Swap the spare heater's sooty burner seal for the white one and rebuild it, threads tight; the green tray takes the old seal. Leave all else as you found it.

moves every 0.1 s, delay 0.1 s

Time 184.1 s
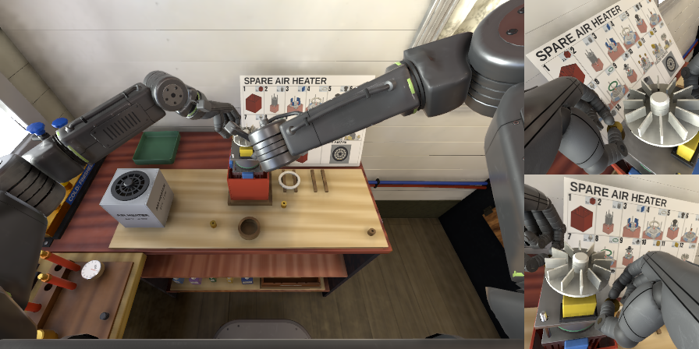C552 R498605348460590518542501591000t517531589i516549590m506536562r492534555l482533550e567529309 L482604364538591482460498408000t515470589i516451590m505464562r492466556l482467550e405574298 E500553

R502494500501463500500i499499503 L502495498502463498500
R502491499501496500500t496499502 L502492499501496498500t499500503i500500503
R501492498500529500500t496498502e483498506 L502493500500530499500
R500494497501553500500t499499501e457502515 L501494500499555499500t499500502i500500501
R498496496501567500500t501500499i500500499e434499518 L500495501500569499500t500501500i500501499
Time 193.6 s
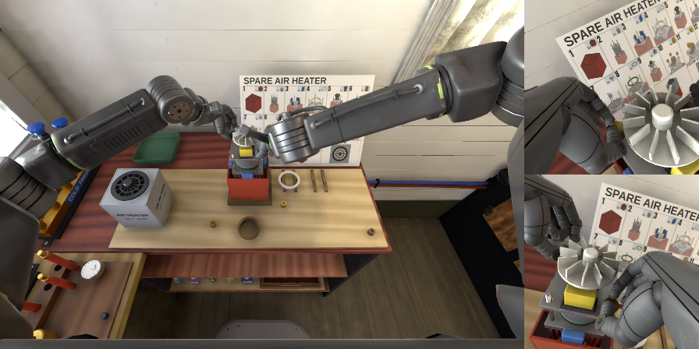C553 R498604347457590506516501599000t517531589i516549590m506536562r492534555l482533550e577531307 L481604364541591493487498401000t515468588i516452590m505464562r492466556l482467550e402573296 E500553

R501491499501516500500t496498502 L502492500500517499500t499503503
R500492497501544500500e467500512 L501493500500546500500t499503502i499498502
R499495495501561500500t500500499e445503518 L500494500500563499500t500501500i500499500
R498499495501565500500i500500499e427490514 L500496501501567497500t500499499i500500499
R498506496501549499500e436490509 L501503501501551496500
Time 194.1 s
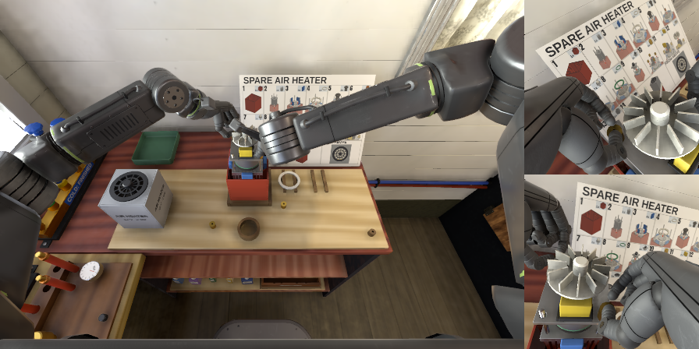C553 R498602347462590520549501587001t514529591i515549593m506536562r492534555l482533550e574531307 L482603363535591477453496412002t514471591i515451593m505464562r492466556l482467550e403572296 E500553

R500513498502524499500e460495504 L502511500502526497500
R502512499501488499500e502497499 L501511498502488499500
R503509499500458500500e541504494 L501510496501457501500e475509480
R503508500499439500500e570519490 L501509495500437501500e474513478
R502507501499433500500t498500502e571520486 L502507496500431500500
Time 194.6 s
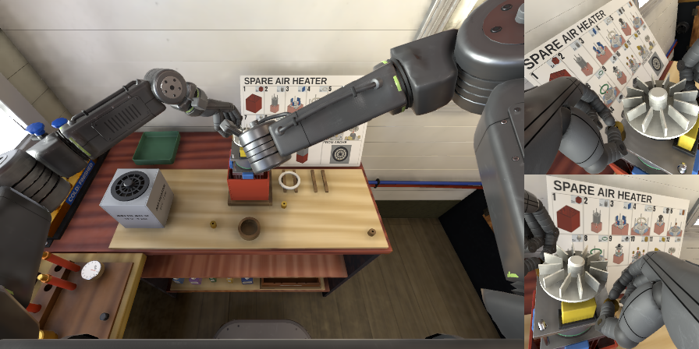C553 R498604347463590524554500584000t516530589i515549590m506536562r492534555l482533550e564528310 L482604364535591477448498415000t515469589i516452590m505464562r492466556l482467550e407573299 E500553

R502500501500448500500i500499502 L503500497502446498500t499502503i499498503
R502492500501471500500t497499502i500499503 L503492499502470498500
R501491499501507500500t496499502 L502492500501508498500t500503503
R500492498501538500500e473499510 L501493500500541499500t500503503
R499495496501560500500t499500500e448501517 L500494500500563499500t500501500
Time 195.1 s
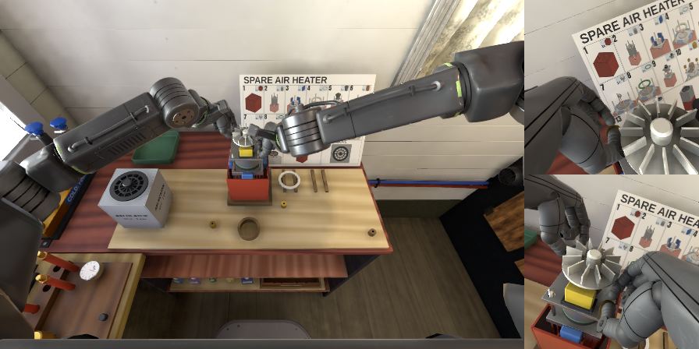C553 R498603346457590505513501599000t514530591i515549593m506536562r492534555l482533550e581530304 L482603363542591494490498401001t514470591i515451593m505464562r492466556l482467550e403575294 E500553

R498498495501568500500t501500499i500500499e426490515 L500495501501570498500t500500499i500500499
R498505496502553500500e433491510 L501502501502555497500t500499499i500501499
R500512498502529499500e456495505 L502509500502531497500
R502513499501494499500e496498500 L501512498501493499500
R503509499500463500500e535502495 L501509496501461500500e476505482
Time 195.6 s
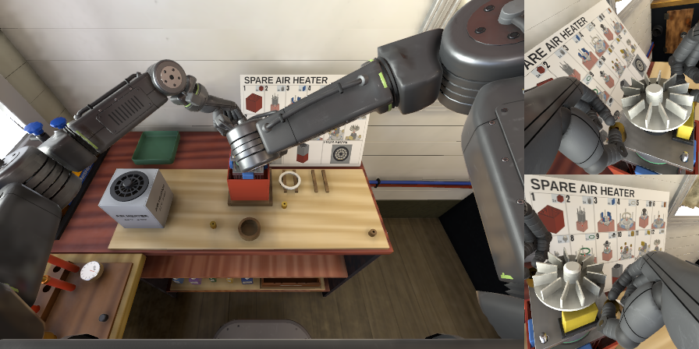C553 R498604346470590532573500569000t515530589i516549591m506536562r492534555l482533550e560528309 L482603363529590468427499431000t515470590i515451591m505464562r492466556l482467550e411573300 E500553

R503508500499442500500e566517491 L501509496500440501500e471505478
R502507501499432500500t498499502e572522487 L502508496501431500500
R502501501500444500500i499500502 L502501497501443498500i500499502
R502493500t497499503i499500503 L503493498t499502503
R502491499501499500500 L502491500501500498500i499498503
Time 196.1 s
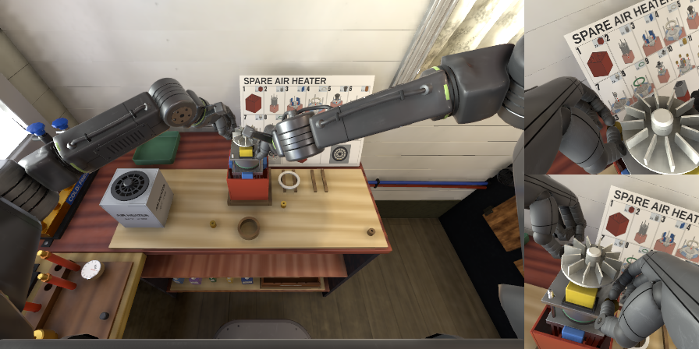C553 R498604347457590504510501599000t517531590i516549590m506536562r492534555l482533550e578531307 L481604364542591496493499400000t515468589i516452590m505464562r492466556l482467550e402575296 E500553

R501492498501531500500t496498502i499501503e479498507 L502492500500533499500i499498503
R499494496501555500500t499499500i500501500e449491514 L500494500500557500500i499500500
R498496495501567500500t500500499i500500499e424483514 L500495500501570499500t500500499i500501499
R498497496501558499500t501501499e427482509 L500494501502561497500
R499498498502538499500e450488504 L502495500502540496500t500499499
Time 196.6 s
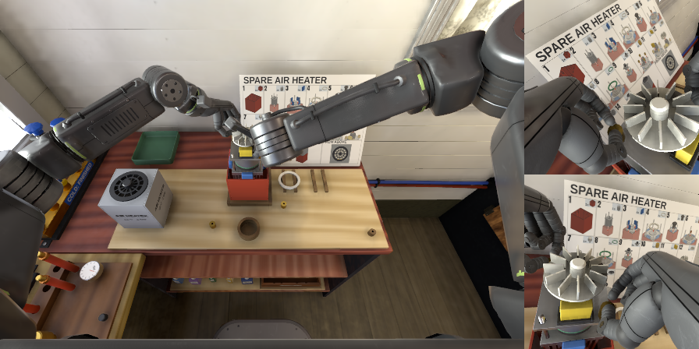C553 R498602346464590524558501582001t514529591i515549592m506536562r492534555l482533550e570529307 L482602363533591474444496417001t514471591i515451592m505464562r492466556l482467550e405572297 E500553

hold
R502499498
hold
hold
L500500499500500500500
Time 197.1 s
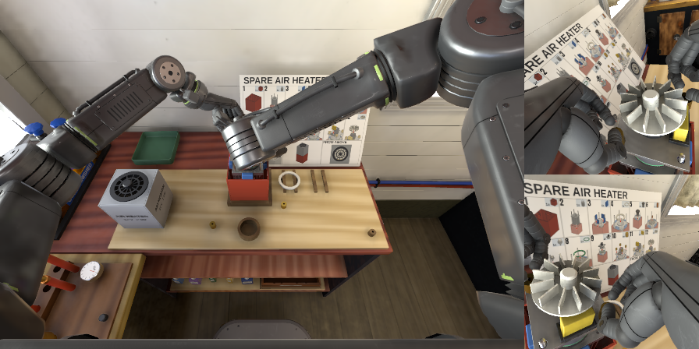C553 R498602346471590533575500566000t514530591i515549592m506536562r492534555l482533550e557526308 L482602362528590467425500434000t514470590i515451592m505464562r492466556l482467550e410572301 E500553

hold
R501502499 L500502499
R501508499 L500509499
R501514499499495500500 L500515498500495500500
R500513500499476500500 L500514498500475501500e481502487
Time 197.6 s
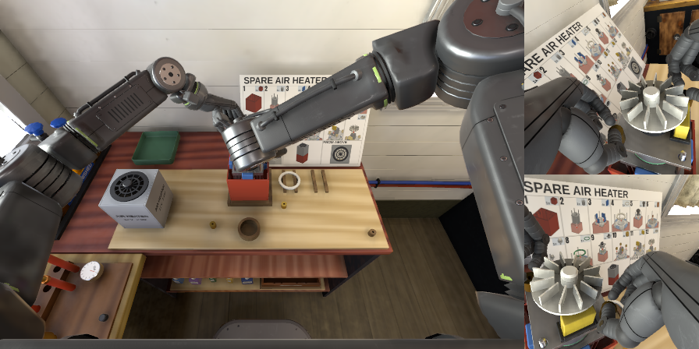C553 R498603346471590533575500566000t514530591i515549592m506536562r492534555l482533550e557526308 L482603363529590467425500434000t514470590i515451592m505464562r492466556l482467550e411572301 E500553

R501510500499454500500e551512496 L499510497500453501500e470500481
R501509501499438500500e572521491 L500509496499436501500i500499501e472507478
R502507502499433500500e571519487 L501507496500432499500t499502502e484514484
R502500501500448500500t498498502e549507486 L502500498501447498500t499503503i499498503
R501493500501472501500 L502492500502471497500t499504504i499498504
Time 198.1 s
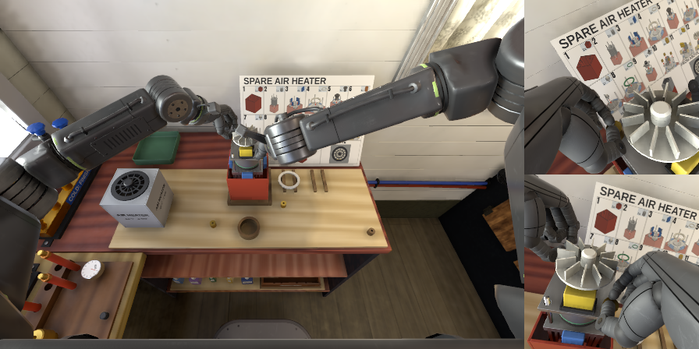C552 R498604348458590507519501598000t517531589i516549590m506536562r492534555l482533550e575530308 L481605364541591491483498401000t515467588i516452589m505464562r492466556l482467550e402574297 E500553

R500491499500507501500t496498502i499501503e499496499 L501492501500507498500i499497504
R500492498500537500500e473498509 L501493500500539499500t499504503
R499494496500558500500t499500500e447496515 L500494500500561500500
R498498495501568499500t501500499i500499499e426491515 L500495501501570499500i500500499
R498504496502555499500e432492510 L501501501501556497500t500500499i500501499
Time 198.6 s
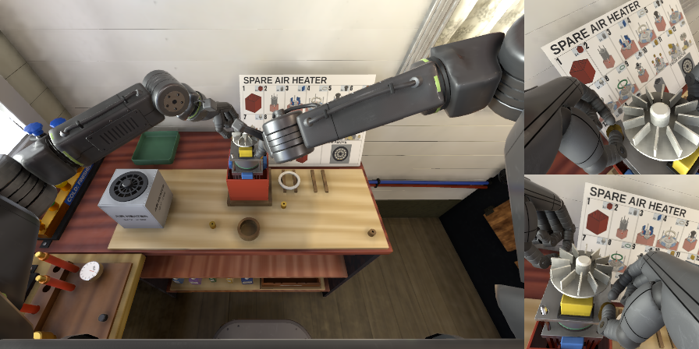C553 R498602347460590517544502590001t513529591i515550593m506536562r492534555l482533550e574529306 L482603362537591479457497410003t514472592i515450593m505464562r492466556l482467550e402573296 E500553

R500512497e454499506 L502510500t500498499
R502513498501497499500e497506502 L502512498501497498500
R503509498500466500500e536507497 L501510497501464501500t500498499
R503508500499443500500e563514492 L501510495500441502500e473512477
R502508501499432500500t498500502e568512487 L502509495500430500500t499501501e483519481
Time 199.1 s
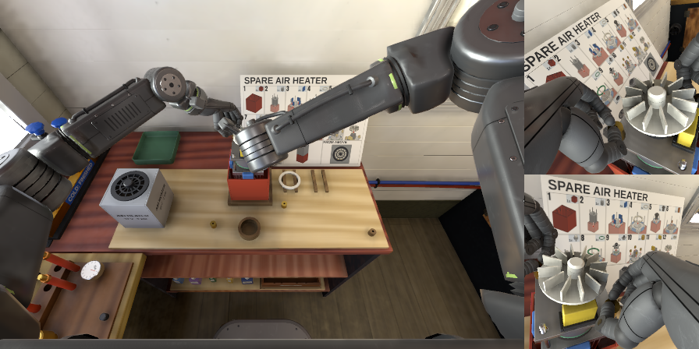C553 R498604347464590525558500582000t516530589i515548590m506536562r492534555l482533550e562528309 L482604364535590475444499417000t515468589i516452590m505464562r492466556l482467550e408573300 E500553

R502502500500442500500e553503485 L502502497501441498500t499502502
R502494500t497500502i500501503 L502493499
R502491499501499500500t496500502i499501503 L502492500501500498500t499503504i499499504
R501492498500533500500e478498507 L502492501500534499500t499503503i499498503
R499494496501557500500e450496514 L501494500500559500500t500501501
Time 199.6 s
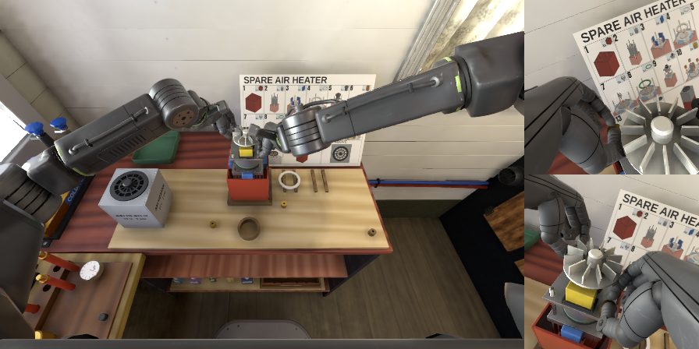C553 R498603346457590504511501599000t514530591i515549592m506536562r492534555l482533550e579528304 L482603363543590495492498400000t514470591i515451592m505464562r492466556l482467550e403576294 E500553

R498497495501569500500t500500499i500500499e429494515 L500495500501570499500
R498503496502557499500t501500499e434498512 L500500501502559497500i500500499
R499511497e455504508 L501509500502537496500t500499499
R501514498501500499500e491505503 L502512499502501498500
R503510498500468500500e531508498 L502510497501467500500i500500499
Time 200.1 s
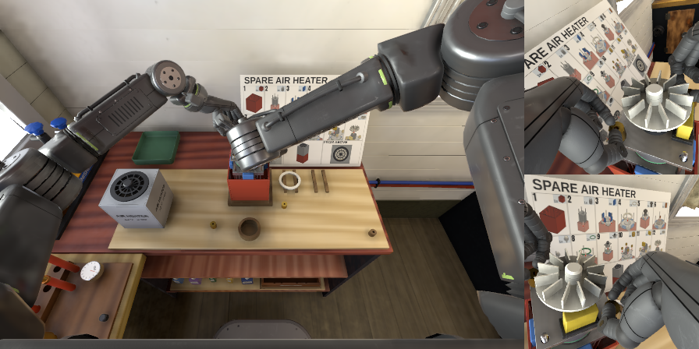C553 R498604346470590531573500569000t514530590i515549591m506536562r492534555l482533550e560527308 L482604363530590468427500431000t515470590i515451592m505464562r492466556l482467550e411574300 E500553

R503509499499445500500e564519493 L501509496500443501500e470505478
R503508501499434500500e573521488 L501509495500432500500i500499502
R503503501500441500500t498499502 L502503496501440499500t499502503
R503495500501461500500t497498502i500499503 L502495498502460498500t499503503
R502491500501492500500t496498503 L502492500501492498500t499503504i499499504
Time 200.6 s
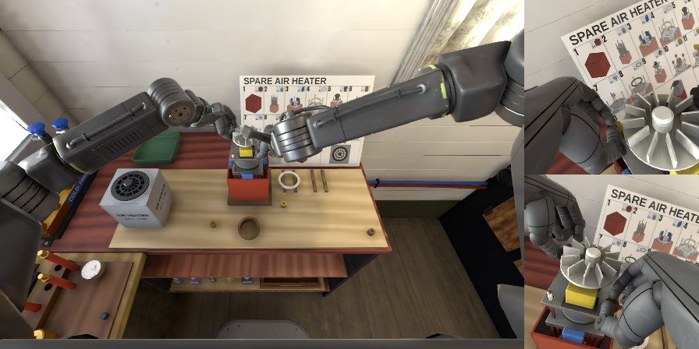C553 R498604347457590505512501599000t517531589i516549590m506536562r492534555l482533550e577531307 L481604364542591495491499400000t515468589i516452590m505464562r492466556l482467550e402575296 E500553

R500492499500525501500i499501503e483497505 L502492500500527499500
R499493497500551500500e457496513 L501493500500553499500t500503502
R498496495501566500500t501500499i500500499e433493516 L500495500500568499500t500501500i500500499
R498501495502562499500t501501499e427491512 L500498500501564497500t500499499
R499509496502542499500e444497508 L502506500502544496500
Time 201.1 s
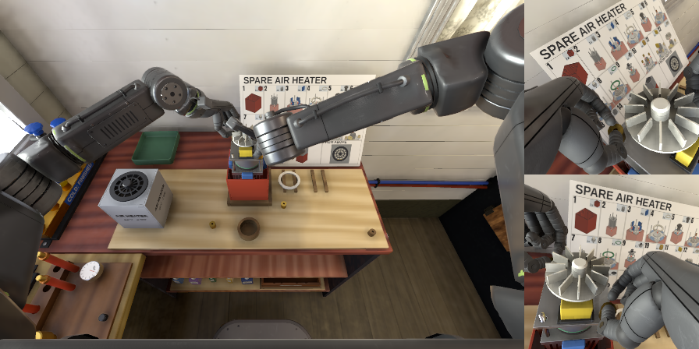C553 R498602347463590522555502584001t514529591i515549592m506536562r492534555l482533550e571529307 L481603363534590475447496415002t514472592i515451593m505464562r492466556l482467550e404573297 E500553

R501513498501511499500e479504504 L502512499502513497500
R502511499500477500500 L502511498501476500500
R503509500499451500500e554513494 L501510496500449502500e473510478
R503508501499435500500 L501509495500433501500e477516478
R502505502500436500500 L502505497501434499500t499502502
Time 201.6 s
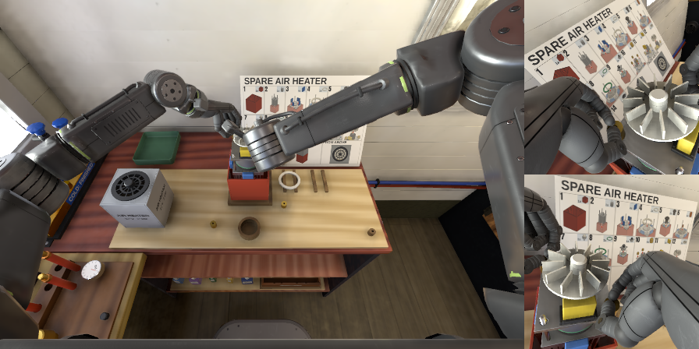C552 R498604347462590521549501587000t516532589i516548590m506536562r492534555l482533550e565528310 L482604364537591479453498412000t515468589i516452590m505464562r492466556l482467550e406574299 E500553

R502497502501454500500t497498502i499502503 L502497498502453498500
R501491501501484500500t496497503i499503504 L502492500501484498500t499503503i499499503
R501491499500520500500i499504504e489497503 L502492500500522499500t499503503i499498503
R500493497500548500500t497498502i499503502e461496511 L502493500500551500500t499503502i499498502
R499496495501565500500t500500499i500500499e438497516 L500494500501568499500t500501501i500499500
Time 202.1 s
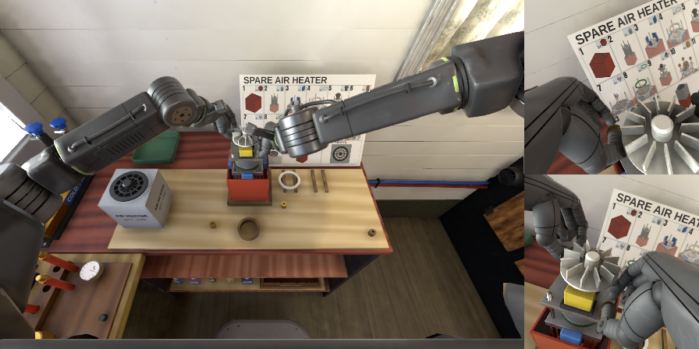C553 R498602346457590507519501598001t514529592i515550593m506536562r492534555l482533550e578528304 L482603363542591491484498401001t514470591i515451593m505464562r492466556l482467550e403576294 E500553

R498500495502563500500t501501499e432500514 L500497501502566497500t500500499i500500499
R498508496502544499500e448507511 L501505501502546496500i500501499
R500514498501515499500e477506505 L502512499501516497500t500499499
R502512499501481500500e514502499 L502511498501479499500
R503509499500454500500e548507494 L501509496500451501500e472506479
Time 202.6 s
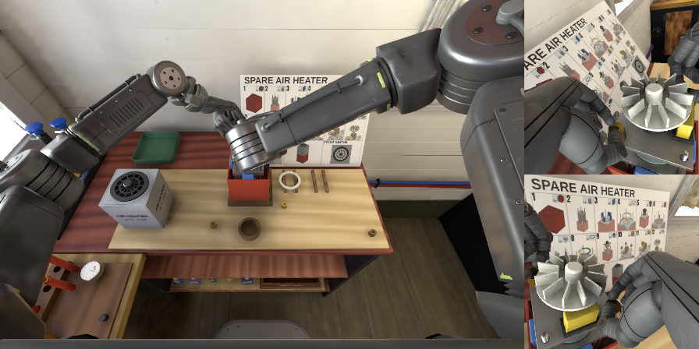C553 R498604347469590531571500570000t515531590i515549591m506536562r492534555l482533550e560528309 L482604363531590468429500430000t515470590i515451591m505464562r492466556l482467550e411574300 E500553

R503508501499437500500e564512489 L501509495500435501500
R503506501499435500500e561508485 L502506496501434500500
R503498501500452500500t496498502i499501503 L502498498502452498500t499501503
R502492500501478500500t495497502 L502492499501478498500t499502503i499498503
R501491499500514500500t495497502e493495501 L502492500500515499500t500502503
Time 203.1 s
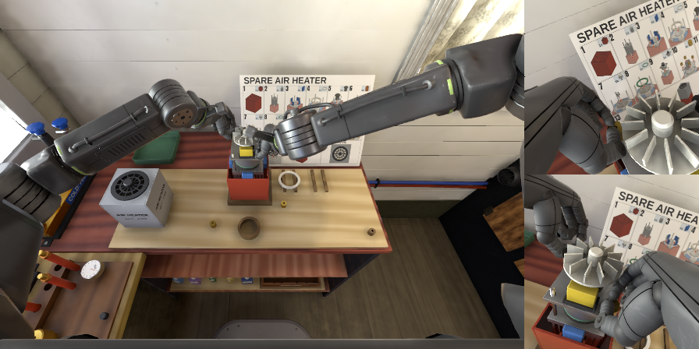C553 R498604347457590503508501600000t517531590i516547590m506536562r492534555l482533550e578528306 L481604364542590497496499400000t514469589i515452591m505464562r492466556l482467550e403576295 E500553

R500492498500543500500i499502502e466497510 L502493500500546500500t500502503i500498502
R499495496501563500500t500499500i500501500e441496515 L500494500500565499500t500501500i500501500
R498497495501566499500t501501499i500500499e429494513 L500494500501569497500t500500499i500501499
R498498495502549499500e443495508 L501494500502551496500
Rt501501499 L503496499502529496500
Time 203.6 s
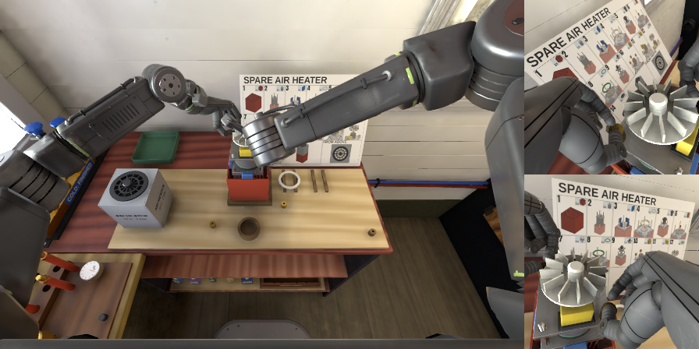C553 R498602347466590527564501577001t513529591i515549592m506536562r492534555l482533550e566526307 L482602363532590471437497423001t514471591i515451592m505464562r492466556l482467550e406573298 E500553

hold
Rt501500500
L501499498
hold
Rt500499500i500501500 Li500499500
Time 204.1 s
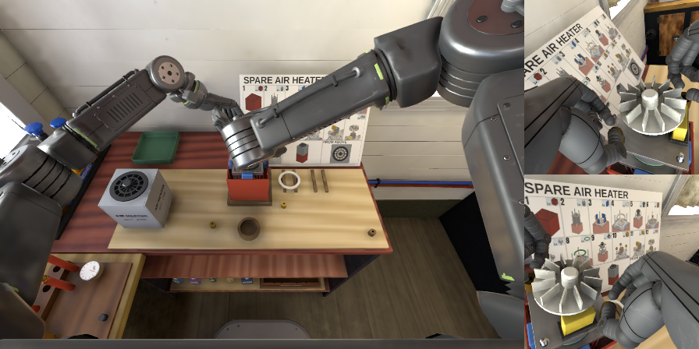C553 R498601346471590533575500566000t514530590i515549592m506536562r492534555l482533550e557525308 L482601362529590467425500434000t514470591i515451592m505464562r492466556l482467550e410573301 E500553

R501500500500499500500t500494500i499506500 L501500499500499500500t500506500i499494500
R502500500501497501500t500492501i499508500 L501500499499497500500t500508501i499492500
R502500499502496502500i499506500 L501500499498495499500t500507500
R502500499503495502500t500497500 L500500499498494498500
R501501499502495502500 L500501499
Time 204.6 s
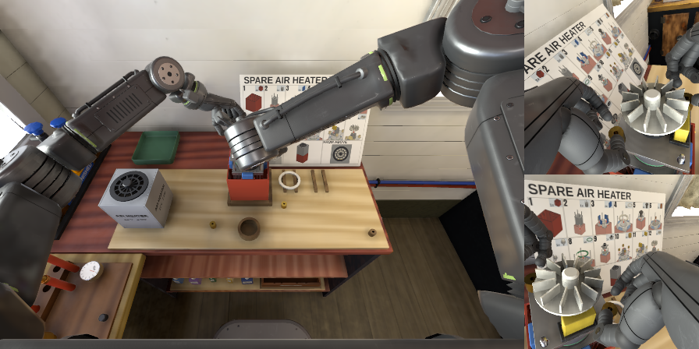C553 R498602346469589533573500568011t514523591i514556592m506536562r492534555l482533550e558525308 L482602362531589467427500432011t514477591i514444592m505464562r492466556l482467550e410573300 E500553

R501504499 L500504499499497499500
R501507499 L501507499
R501510499 L501510498
R501511499 L501511498
R501511499 L501510498
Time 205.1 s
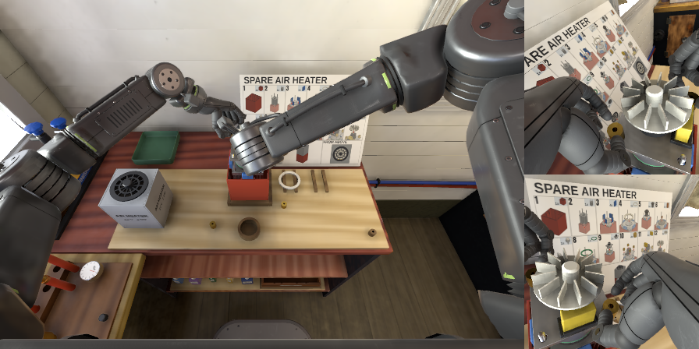C553 R498604346467588533570500571011t514522590i514557592m506536562r492534555l482533550e560527308 L482604362533588467430500429012t514478590i514443592m505464562r492466556l482467550e410574299 E500553

L500507499
R501504499 L501504499
hold
hold
hold
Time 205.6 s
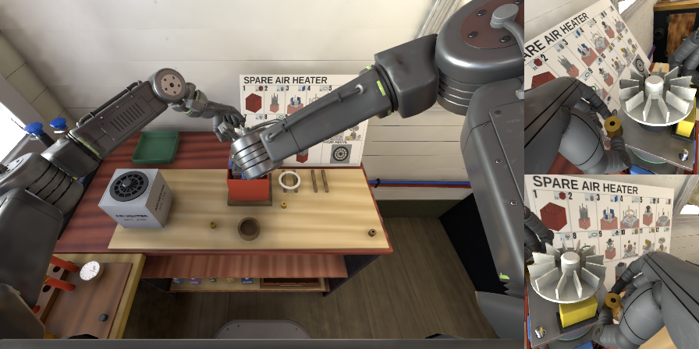C553 R498607346467588533570500571011t514522590i514557592m506536562r492534555l482533550e559529309 L482607362533588467430500429012t514478590i514443592m505464562r492466556l482467550e410576299 E500553

Rt500503500i500496500 Lt500497500i500504500
Rt500505500i501495500 Lt500495500i500505500
Ri501495500 Li501505500
R501499499500499500500t500499500i500499500 L501500499500499500500i501505500
R501499499500498500500t500501498i500497498m500500499l500500499 L501500499500498500500t500501500i500502499
R501499499500495500500t501505497i501494496m500500498r500500498l500500498 L501500499500496500500t501497498i501505497m500500498r500500498l500500499
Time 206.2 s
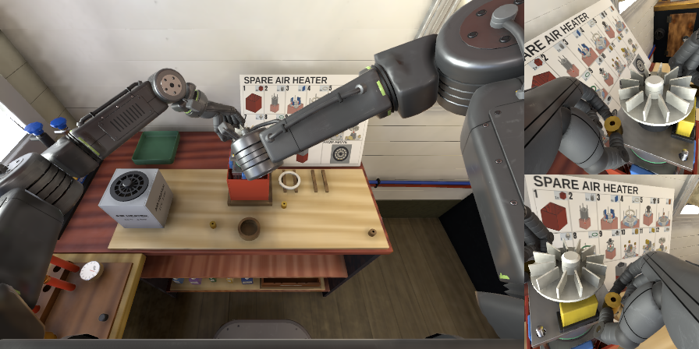C553 R498607346467589533570500571007t514524591i515553592m506536562r492534555l482533550e559529309 L482607363533588467430500429006t514474591i515448593m505464562r492466556l482467550e410576299 E500553

R501499499500489500500t501509496i502491495m500500497l501500498e508496498 L500499498500489500500t501493496i501508495m500500497l500500498
R501499499500483500500r500500497l501500498 L500498498500483500500t501491495i502509495r500500497l501500498
R501497499500479500500t501510496i502491496m500500497l501501498e524500497 L500497497501479500500t501490496i502510496m500500497l501500498e483495491
R502496499500479500500r500500498e530507497 L501495498501479500500m500500497r500500498l501500498
R501494499500483501500i501491496m500500497r500500498l500500498e528510497 L501494498501483500500r500500498
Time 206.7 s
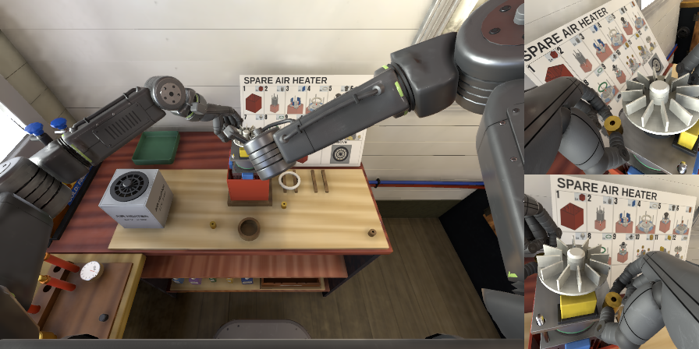C553 R498607346462589526556500583005t514526590i516551591m506536558r492534552l483533547e564528308 L482607363539588474444500417005t515474590i515448592m505463558r492466553l483467547e406575297 E500553

R501493499500488501500r500500498l500500498e521510498 L501492498500488500500m500500497r500500498l500500498
R501492499e516507498 L501491498
R501492499m500500497r499500498l500500498e511506499 L501491498m500500498r500500498l500500498
R501494499e505506500 Lm500500498r500500498
hold
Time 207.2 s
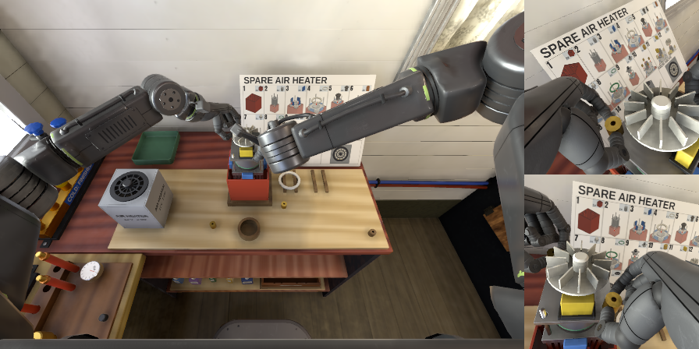C553 R498604346458588520544500590005t514526590i515551591m506536555r492534550l482533545e572531307 L482604363542588479456500410005t515474590i516449592m505463555r492467550l482467545e403573295 E500553

Rm500501499r500501498l500501499
Lm500499499r500499499l500499499
hold
hold
hold
Lr499499499l500499499
R501499498
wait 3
R510499489500499500500 L486499501500499500500
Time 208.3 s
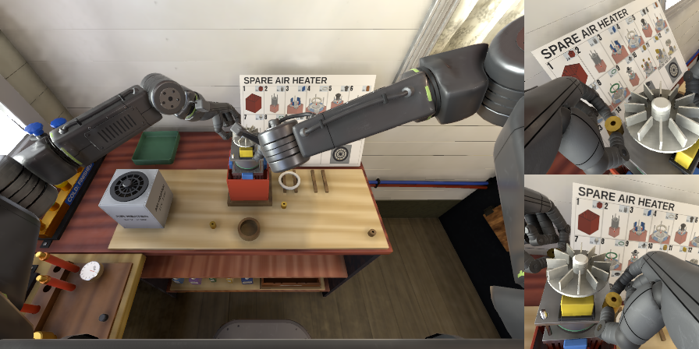C553 R498603346458588520544500590006t514526590i515551591m506537553r492535548l482534543e573532307 L482604363542588479456500410006t515474591i516449592m505462553r491465547l482465543e403573295 E500553

R520501479500498500500 L471500501
R529511469501496499500 L457509496500497500500
R531525464501494499500 L454521488500495501500
R527542465500492499500e530536495 L464538475500492501500
R522555468500491498500e528554496 L478552465501491501500
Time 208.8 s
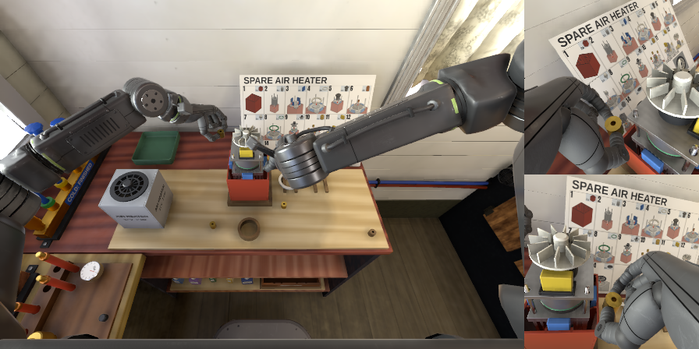C553 R505606338458588519541499591006t514526590i515551591m506537553r492535548l482534543e581533305 L471606362542588480459500409006t515474591i516449592m505462553r491465547l482465543e397574290 E500553

R518563471500490498500e528567493 L490561458500490501500e479517466
R517565472500490498500e529574486 L495563456500490501500e484517468
R515562474500490498500e529573479 L497560456500490501500
R515559476500491498500e524564476 L498558458500491501500
R511554481500493499500e516553478 L499554466500493501500
